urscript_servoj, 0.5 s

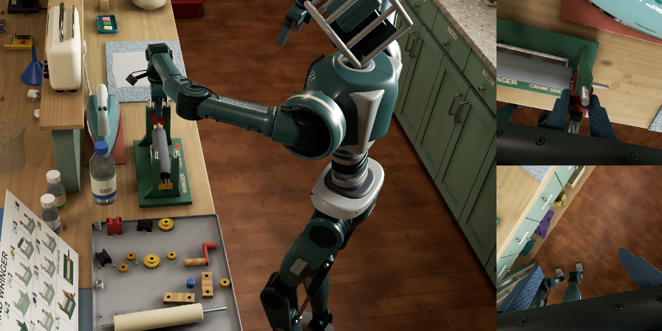R joints 132 75 -106 130 -78 93 -125, 356 -288 1193, 26 1 -96, 0 -100 -1, 110. L joints 91 18 -98 58 -85 84 -99, 591 127 1018, 0 0 -100, 65 -76 0, 26. Torso joints 484. Base. Camera -415 1521 2286, 33 -68 -65, -86 -50 9
servoj([2.3112, 1.3110, -1.8431, 2.2761, -1.3526, 1.6280, -2.1835]) # right
rq_move(0) # right
servoj([1.5798, 0.3067, -1.7151, 1.0142, -1.4866, 1.4597, -1.7364]) # left
rq_move(194) # left
set_torso([0.484])
set_base([0.000, 0.000, 0.0000])

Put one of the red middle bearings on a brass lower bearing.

servoj([2.3103, 1.3113, -1.8438, 2.2745, -1.3534, 1.6274, -2.1854]) # right
servoj([1.5645, 0.2996, -1.7178, 1.0026, -1.4929, 1.4420, -1.7416]) # left
rq_move(213) # left
set_base([0.000, 0.000, 0.0001])
